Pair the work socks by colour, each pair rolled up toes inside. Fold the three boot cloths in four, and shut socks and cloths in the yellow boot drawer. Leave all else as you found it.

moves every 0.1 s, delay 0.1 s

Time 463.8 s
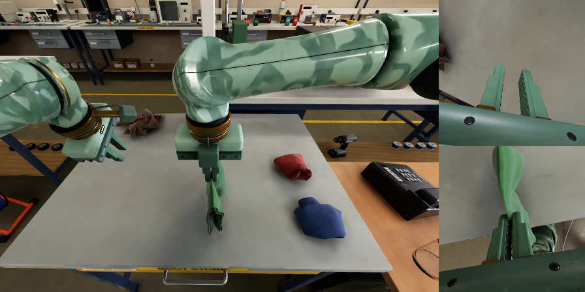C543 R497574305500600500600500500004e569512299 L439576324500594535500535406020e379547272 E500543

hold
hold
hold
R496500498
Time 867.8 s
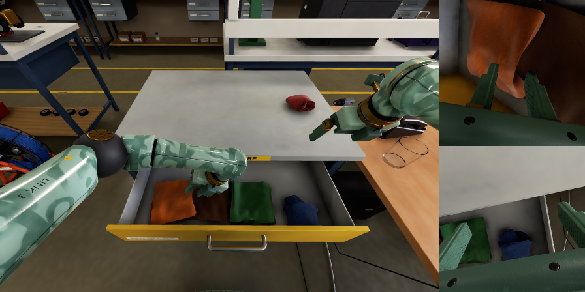C549 R583585334500593537600500500110e629556263 L477636314443582500582557501034e443563300 E500549

L490512497
L491512497
L493509498
L495506498
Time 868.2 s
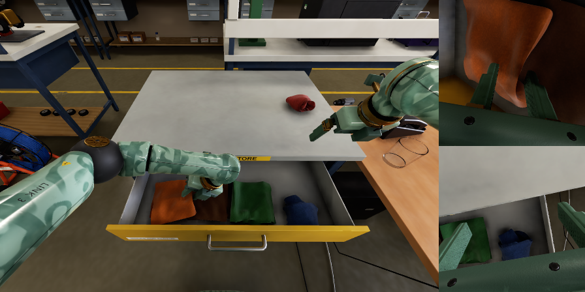C549 R583585334500593537600500500110e629556263 L473641313443582500582557501034e440567299 E500549

L497502499
hold
hold
hold
L500500500500500500466
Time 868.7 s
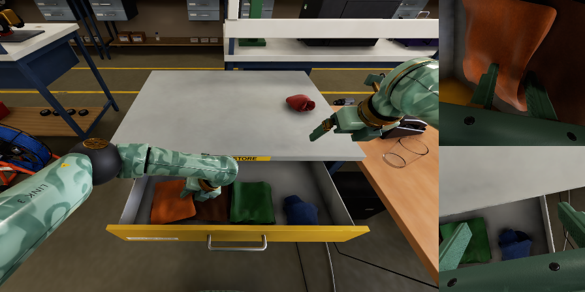C549 R583585334500593537600500500110e629556263 L473641313443582500582557501034e439567299 E500549

hold
hold
hold
hold
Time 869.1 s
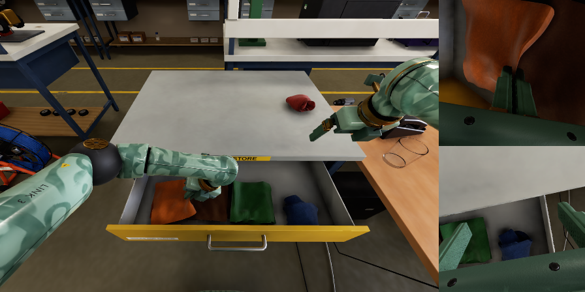C549 R583585334500593537600500500110e629556263 L473642313443582500582557501003e440567299 E500549

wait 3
L497496499500500498500
L494493500500500496500
L490490500500500494500
L488488500499500493500
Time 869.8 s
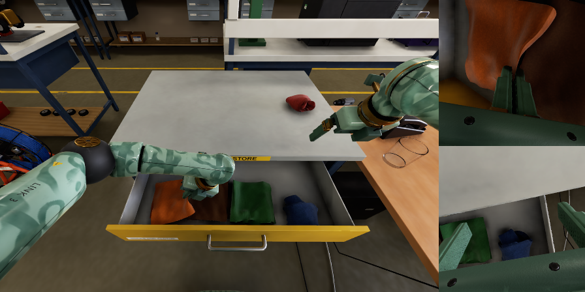C549 R583585334499593537600500500110e629556263 L470639313447585500585553501003e433565299 E500549

L487488500499500493500e472496497
L487488500500500493500e472497496
L487488500500500493500e472496495
L487487500500500493500
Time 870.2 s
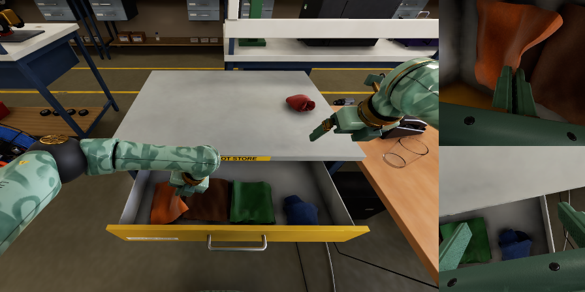C549 R583585334499593537600500500110e629556263 L465634313456590500590544500003e424564298 E500549

L488487500500500492500
L488488500500500491500
L487488500500500491500
L487488500500500492500
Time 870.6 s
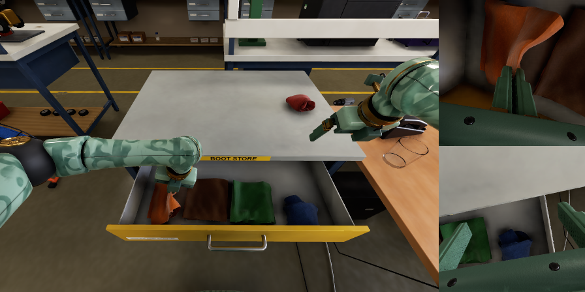C549 R583585334499593537600500500110e629556263 L460629314468595500595532500003e412562295 E500549

L488488500499500492500
L488488500499500491500
L487488501500500491500
L487487500500500492500
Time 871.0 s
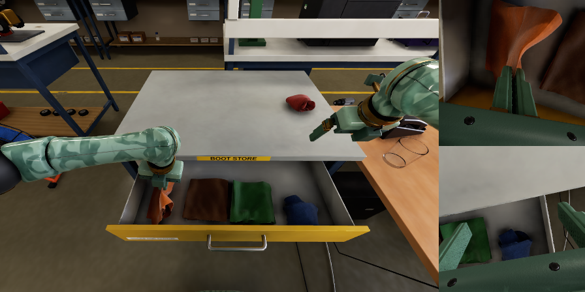C549 R583585334499593537600500500110e629556263 L455624314480598500598520500003e400560289 E500549

L488487500500500492500
L489487500500499492500
L491489500500500494500
L493493500500500496500
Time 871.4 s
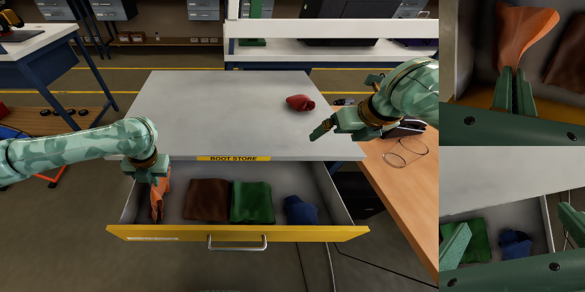C549 R583585334499593537600500500110e630556263 L450618314492600500600508501003e391558282 E500549

L497497500
L499499500500500499500
hold
hold
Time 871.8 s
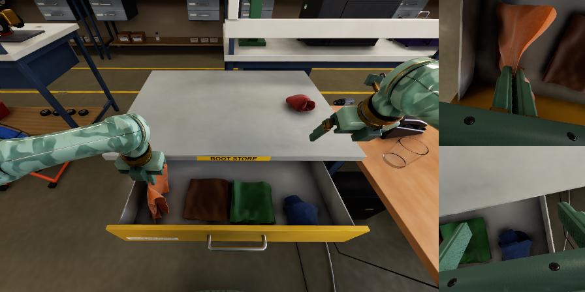C549 R583585334500593537600500500110e629556263 L449617314495600500600505500003e388557280 E500549

L500499499
hold
hold
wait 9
L500493499500500499500
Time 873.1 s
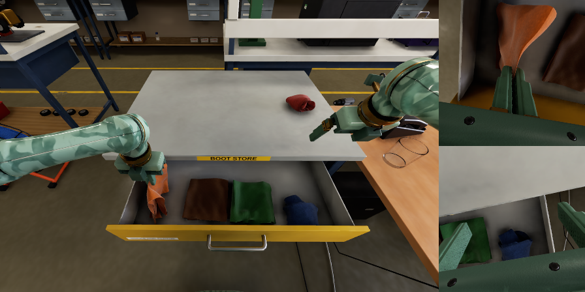C549 R583585334500593537600500500110e629556263 L449617314495600500600505500003e388557280 E500549

L501486499
L502480499500500498500
L503475499500500498500
L505473499500500497500
